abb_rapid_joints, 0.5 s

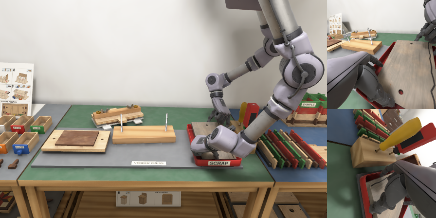R joints -37 7 86 -143 74 9, 45 -137 902, 23 21 -95, -85 51 -9, 57, tips 15 -3 124, 25 93 126, 5 45 63, -12 43 56, -28 40 51. L joints -41 -2 67 -83 34 77, 63 80 882, -16 -43 -89, -93 37 -1, 63, tips 15 7 124, 25 -97 127, 5 -45 63, -12 -43 55, -28 -40 51. Torso joints 769. Base. Camera -4 907 1467, 27 -86 -44, -94 -33 5
T_ROB_R: MoveAbsJ [-36.8,7.4,86.5,-142.6,74.3,9.3], vmax, fine, tool0;
T_ROB_R: g_MoveTo 56.8;
T_ROB_R: Set_thumb [14.9,-2.8,124.5];
T_ROB_R: Set_index [24.7,93.3,126.3];
T_ROB_R: Set_middle [5.0,44.6,63.1];
T_ROB_R: Set_ring [-11.8,43.0,56.0];
T_ROB_R: Set_little [-27.7,40.1,50.9];
T_ROB_L: MoveAbsJ [-40.8,-2.2,66.7,-83.5,33.6,77.2], vmax, fine, tool0;
T_ROB_L: g_MoveTo 63.1;
T_ROB_L: Set_thumb [15.1,7.2,123.7];
T_ROB_L: Set_index [25.0,-96.8,126.9];
T_ROB_L: Set_middle [5.0,-44.9,62.5];
T_ROB_L: Set_ring [-11.7,-42.5,55.5];
T_ROB_L: Set_little [-27.8,-40.4,50.8];
Set_torso [769.5];
Set_base [0.0,0.0,0.0];

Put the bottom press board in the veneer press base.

T_ROB_R: MoveAbsJ [-37.9,6.0,87.9,-144.1,74.5,9.6], vmax, fine, tool0;
T_ROB_R: g_MoveTo 55.9;
T_ROB_R: Set_thumb [14.9,-2.7,124.5];
T_ROB_R: Set_index [24.6,94.4,126.4];
T_ROB_R: Set_middle [5.0,44.1,68.6];
T_ROB_R: Set_ring [-11.8,41.5,60.5];
T_ROB_R: Set_little [-27.7,38.6,54.9];
T_ROB_L: MoveAbsJ [-46.7,-1.2,78.7,-91.9,33.9,88.5], vmax, fine, tool0;
T_ROB_L: g_MoveTo 64.0;
T_ROB_L: Set_thumb [15.3,8.4,124.4];
T_ROB_L: Set_index [25.4,-98.5,126.2];
T_ROB_L: Set_middle [5.0,-42.8,70.8];
T_ROB_L: Set_ring [-11.7,-41.4,60.6];
T_ROB_L: Set_little [-27.7,-38.9,56.0];
Set_base [0.0,0.1,0.0];
